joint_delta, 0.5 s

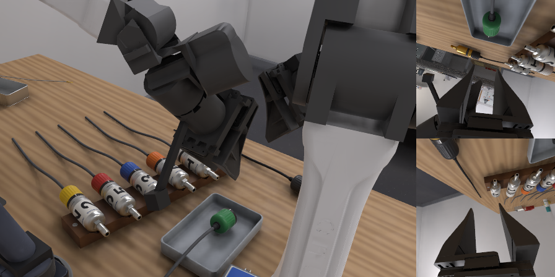R joints 17 11 97 49 54 -54, 414 -119 925, 15 66 -74, -98 21 -1, 47. L joints 70 16 96 37 123 54, 274 -94 911, 66 -23 -71, 16 97 -16, 39. Camera -172 -339 1267, 73 45 -51, 57 -82 8

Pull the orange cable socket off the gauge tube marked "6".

L379307715324260133508
